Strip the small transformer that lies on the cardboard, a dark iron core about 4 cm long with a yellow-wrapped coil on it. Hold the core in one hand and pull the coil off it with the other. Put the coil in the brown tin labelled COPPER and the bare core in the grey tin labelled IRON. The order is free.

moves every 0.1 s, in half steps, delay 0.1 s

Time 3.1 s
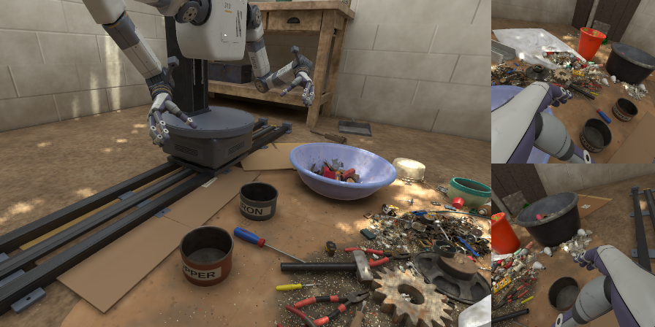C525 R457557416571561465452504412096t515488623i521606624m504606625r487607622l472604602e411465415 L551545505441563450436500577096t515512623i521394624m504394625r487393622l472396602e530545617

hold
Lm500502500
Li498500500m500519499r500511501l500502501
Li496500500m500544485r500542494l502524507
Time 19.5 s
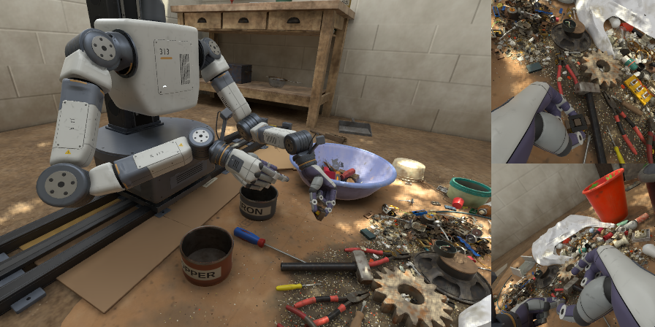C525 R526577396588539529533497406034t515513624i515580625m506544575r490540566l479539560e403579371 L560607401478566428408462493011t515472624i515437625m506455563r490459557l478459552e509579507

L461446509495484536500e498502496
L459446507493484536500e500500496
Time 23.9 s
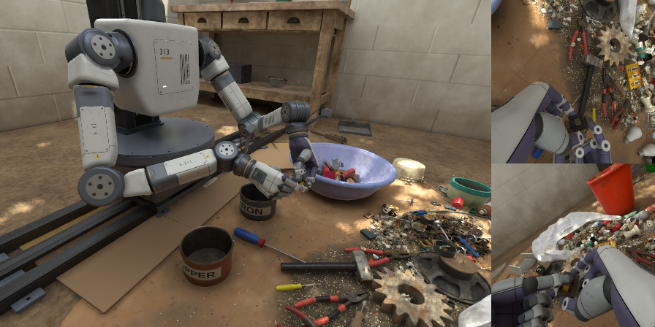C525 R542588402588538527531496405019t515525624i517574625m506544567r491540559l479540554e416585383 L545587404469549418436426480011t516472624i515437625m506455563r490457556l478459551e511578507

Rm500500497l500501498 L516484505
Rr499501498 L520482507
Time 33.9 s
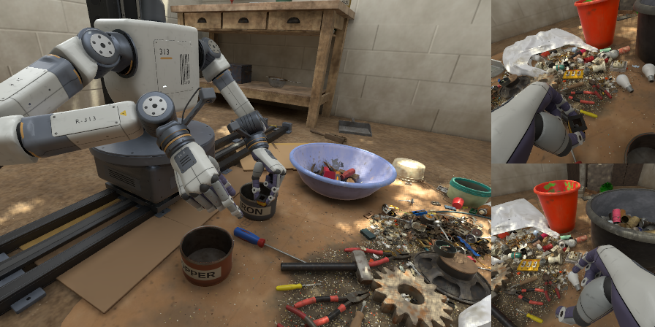C525 R497568346563577512520499402040t515509625i515584625m506544574r490540566l478539560e383545347 L515595390484591461421511560012t514472624i515437625m506455562r490457556l478459551e513576506

R480488442501512492500 L395540452515524491500e471504438
R490496471500506496500 L397542456515524491500e466504439
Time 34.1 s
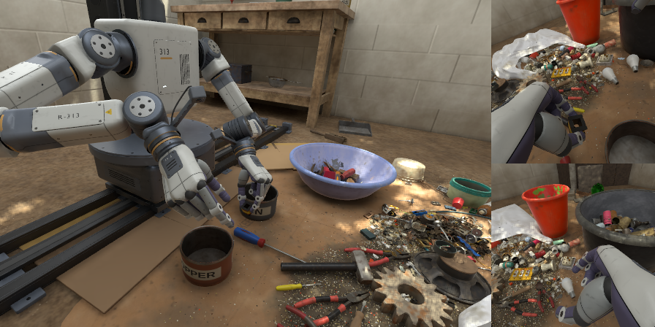C525 R494567339566575509514500401040t515509625i515584625m506544574r490540566l478539560e378540346 L505599386484593468426511566012t514472624i515437625m506455562r490457556l478459551e511577500

L395542458515524491500e464502439
R498500500 L400540463513522491500e466498441
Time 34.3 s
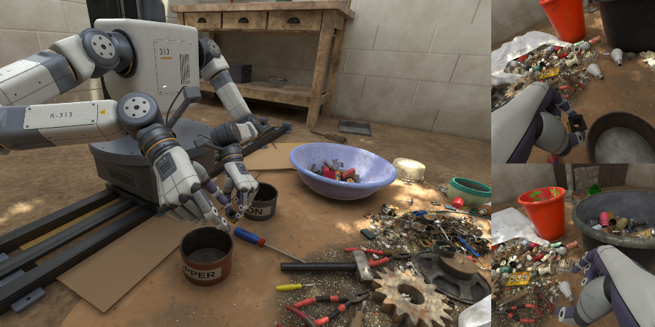C525 R493566336567574508512500401040t515509625i515584625m506544574r490540566l478539560e376538346 L495603382485595473432509573012t514472624i515437625m506455562r490457556l478459551e508577494

L410536467511520493500e486482443
L428528475508514495500e504472450
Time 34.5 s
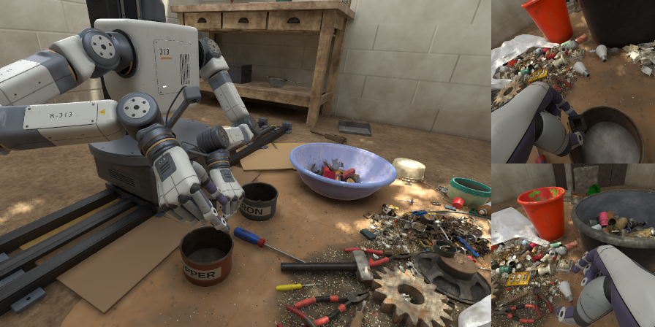C525 R493566336567574508512500401040t515509625i515584625m506544574r490540566l478539560e376538346 L485607379486597478437508578012t514472624i515437625m506455562r490457556l478459551e504577488

L451520482506510496500e513470461
L477510492e510480479
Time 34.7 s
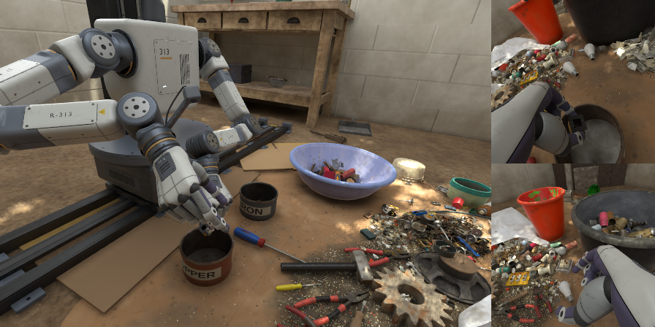C525 R493566336567574508512500401040t515509625i515584625m506544574r490540566l478539560e376538346 L479610377487597482441507580012t514472624i515437625m506455562r490457556l478459551e504574483

L490504497
hold
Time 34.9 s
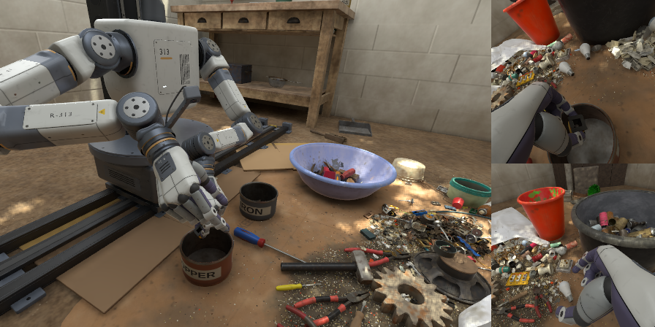C525 R493566336567574508512500401040t515509625i515584625m506544574r490540566l478539560e376538346 L477611376487598483442507581012t514472624i515437625m506455562r490457556l478459551e505572480

hold
L498514494e505492492
L497532488e507486486
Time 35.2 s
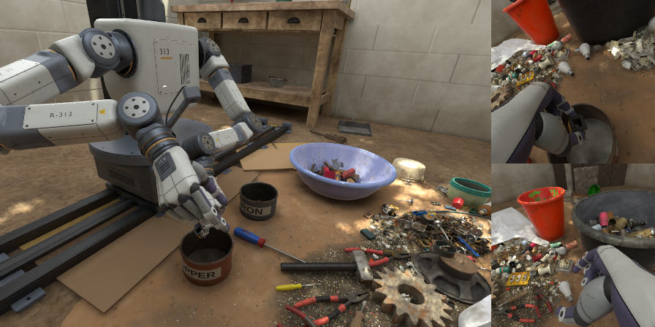C525 R493566336567574508512500401040t515509625i515584625m506544574r490540566l478539560e376538346 L476611376487598483442507581012t514472624i515437625m506455562r490457556l478459551e505572480

L497556484e497494486
L499574488e482510495
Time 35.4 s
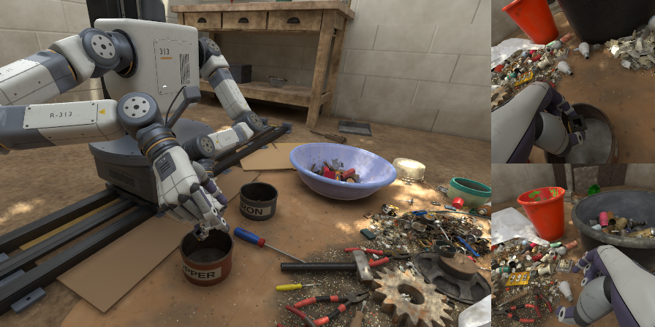C525 R493566336567574508512500401040t515509625i515584625m506544574r490540566l478539560e376538346 L476613375487598483442507581012t514472624i515437625m506455562r490457556l478459551e506571479

L499582492e474520500
L498578496e474520504
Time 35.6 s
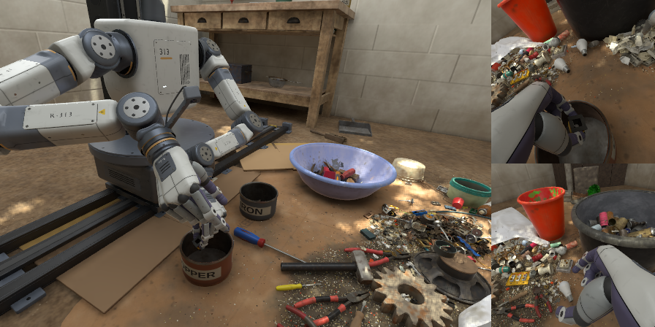C525 R493566336567574508512500401040t515509625i515584625m506544574r490540566l478539560e376538346 L476620374487598483442506581012t514472624i515437625m506455562r490457556l478459551e504571478

L500564500e478516502
L502552502e484512503
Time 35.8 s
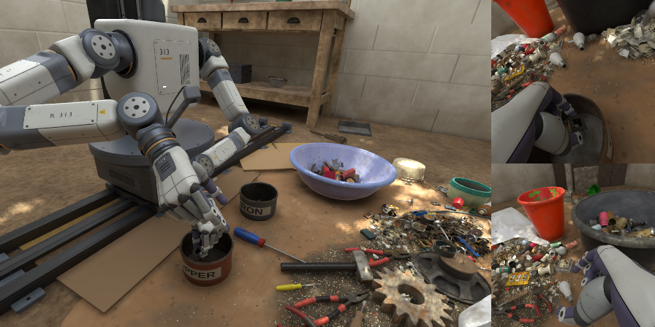C525 R493566336567574508512500401040t515509625i515584625m506544574r490540566l478539560e376538346 L476628373487598483442506582012t514472624i515437625m506455562r490457556l478459551e502573478

L500540500t502468487i506531485
L500532500t501475492i504524490
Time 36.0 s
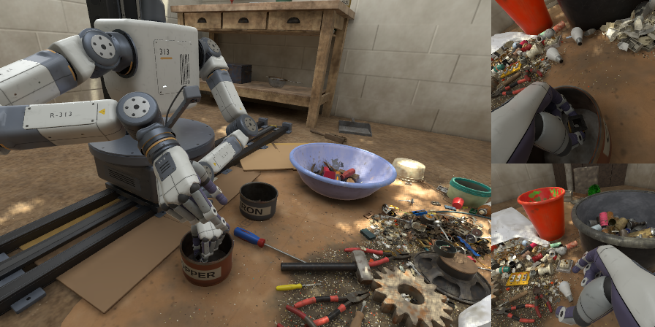C525 R493566336567574508512500401040t515509625i515584625m506544574r490540566l478539560e376538346 L476633373487598483442506581012t514472624i515437625m506455562r490457556l478459551e500574478

L500518500t501491498i502509498
L500508500t502501500i500499500
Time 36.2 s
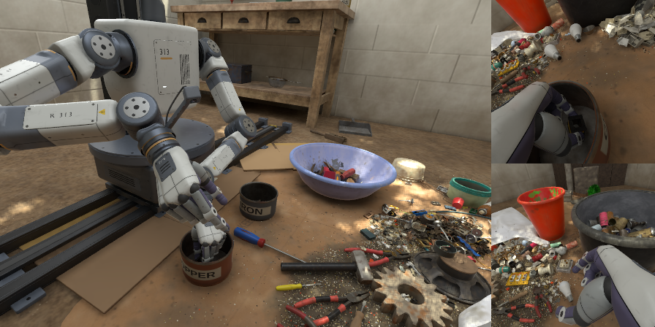C525 R493566336567574508512500401040t515509625i515584625m506544574r490540566l478539560e376538346 L476636373487598483442506581011t512472624i515437625m506455562r490457556l478459551e499575478

Lt502503500i500497500
Lt501504500i500495500
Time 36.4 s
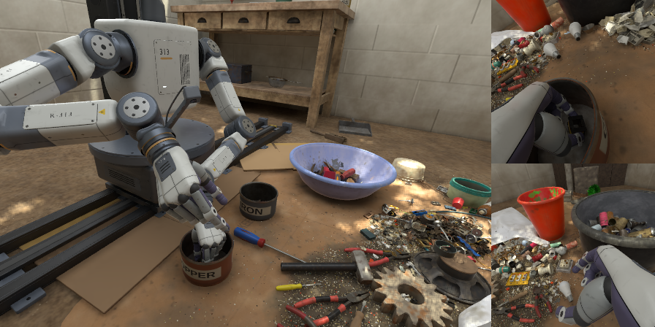C525 R493566336567574508512500401040t515509625i515584625m506544574r490540566l478539560e376538346 L476637373487598483442507581014t513474625i515436626m506455562r490457556l478459551e498575478

Lt501505500i500493500m500501505r500502504l500501502
Lt501503500i500495500m500502507l500502505
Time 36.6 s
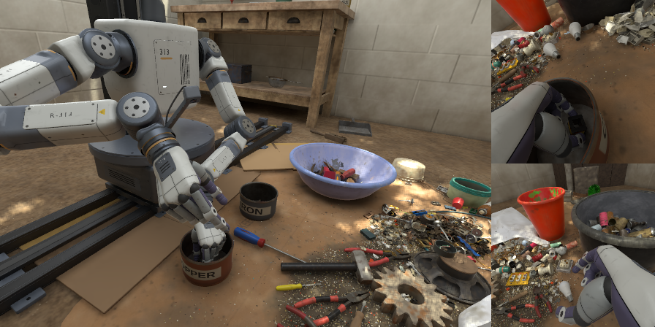C525 R493566336567574508512500401040t515509625i515584625m506544574r490540566l478539560e376538346 L476637373487598483442507581017t514476624i515434625m506455562r490457556l478459551e498575478

Lt501501500i500498500m500502508r500502507l500501504
L500496500t501499500m500500506
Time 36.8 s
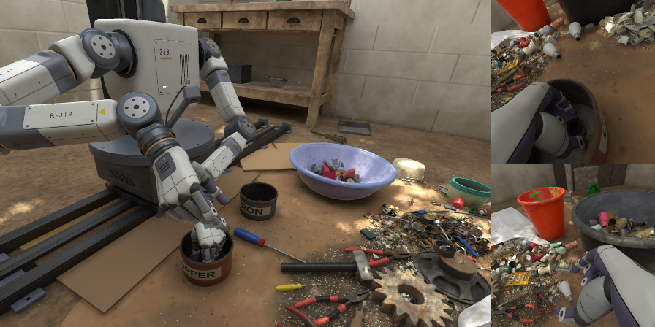C525 R493566336567574508512500401040t515509625i515584625m506544574r490540566l478539560e376538346 L476637373487598483442507581021t514479624i515429626m506456567r490459559l478460553e498575478

L500482500m500499504r500500504l501500502
L500462500m500500502r500500502
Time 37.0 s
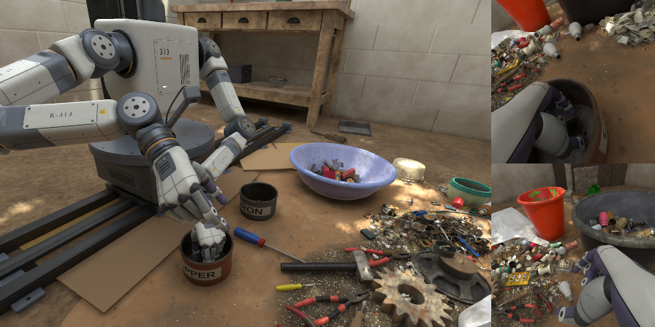C525 R493566336567574508512500401040t515509625i515584625m506544574r490540566l478539560e376538346 L476637373487598483442507581021t515478624i515429626m506457571r490460563l478460556e498575478

L500432500m500500502r500500502l500500502
L500410500t500506500i500494500r500500502l500500502e532476496
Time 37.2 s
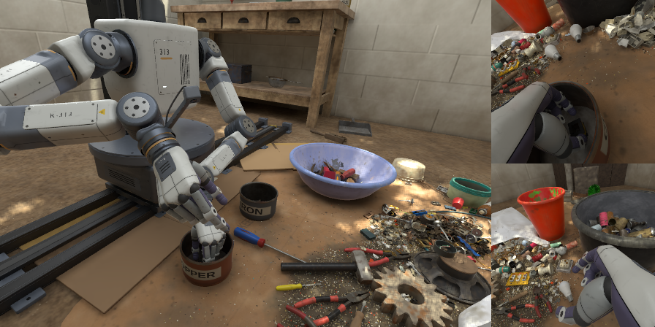C525 R493566336567574508512500401040t515509625i515584625m506544574r490540566l478539560e376538346 L476634373487598483442507581020t515478624i515429626m506457573r490460564l479460557e499575479

L500392500t500513500i500487500e537468491
L500386500e539462487
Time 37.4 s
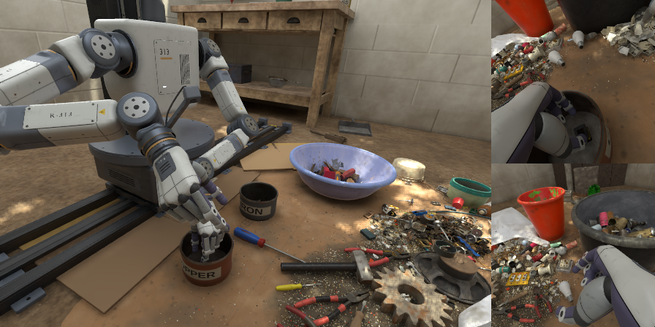C525 R493566336567574508512500401040t515509625i515584625m506544574r490540566l478539560e376538346 L476626373487598482442507581022t515479624i515427626m506457574r490460565l478460558e502573478

L500390500l500501501e546448477
L500396500e544444475
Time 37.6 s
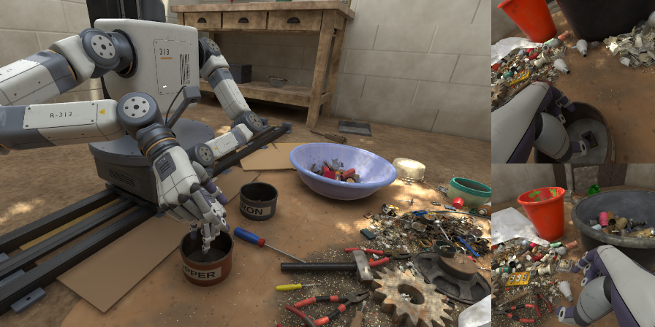C525 R493566336567574508512500401040t515509625i515584625m506544574r490540566l478539560e376538346 L476615373487598482442507581036t515488625i515418626m506457574r490460566l478460559e506570477

L500416500e532454480
L498442500e521464486
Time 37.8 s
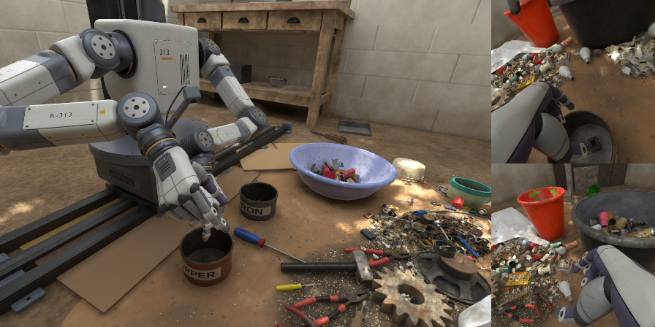C525 R493566336567574508512500401040t515509625i515584625m506544574r490540566l478539560e376538346 L476605373487598482442507581039t515490624i515416626m506457574r490460566l478461559e510564475

L500470500e515476491
hold
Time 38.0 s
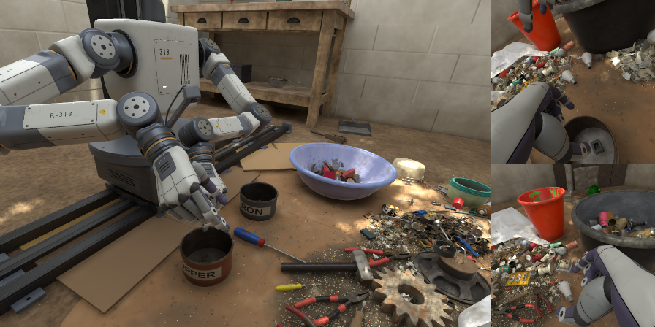C525 R493566336567574508512500401040t515509625i515584625m506544574r490540566l478539560e376538346 L476599373487598482442507581039t515490624i515416626m506457574r490460566l478461560e512561473

hold
hold
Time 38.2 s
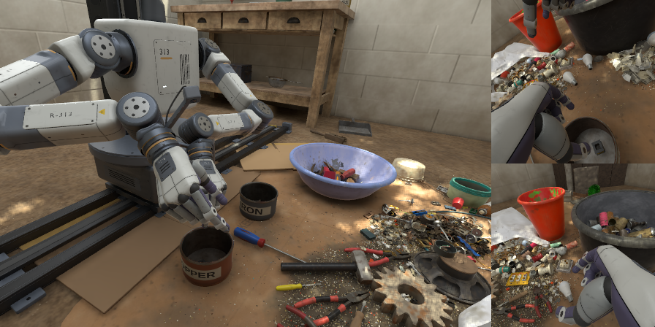C525 R493566336567574508512500401040t515509625i515584625m506544574r490540566l478539560e376538346 L476597374487598483442507581039t515490624i515416626m506457574r490460566l478461560e513559473

hold
hold
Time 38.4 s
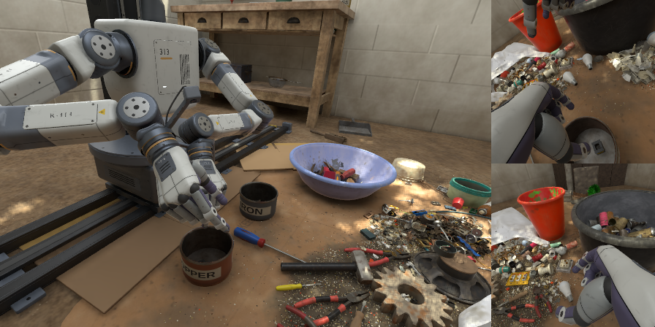C525 R493566336567574508512500401040t515509625i515584625m506544574r490540566l478539560e376538346 L476597374487598483442507581039t515490624i515416626m506457574r490460566l478461560e513559473

hold
hold
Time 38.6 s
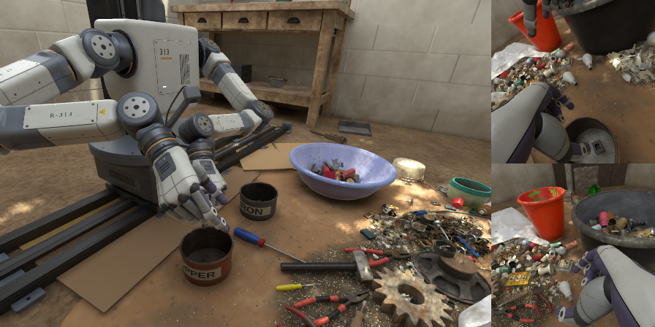C525 R493566336567574508512500401040t515509625i515584625m506544574r490540566l478539560e376538346 L476597374487598483442507581039t515490624i515416626m506457574r490460566l478461560e513559473

hold
hold
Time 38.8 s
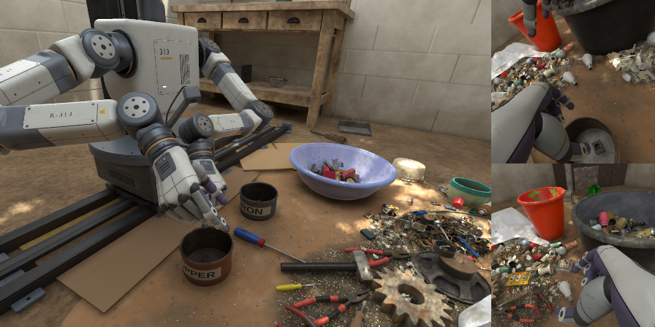C525 R493566336567574508512500401040t515509625i515584625m506544574r490540566l478539560e376538346 L476597374487598483442507581039t515490624i515416626m506457574r490460566l478461560e513559473

hold
hold
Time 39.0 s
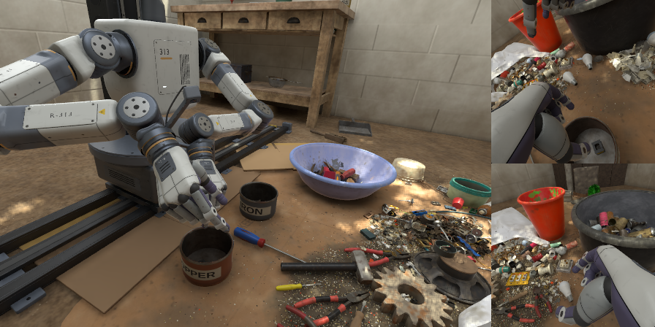C525 R493566336567574508512500401040t515509625i515584625m506544574r490540566l478539560e376538346 L476597374487598483442507581039t515490624i515416626m506457574r490460566l478461560e513559473

done
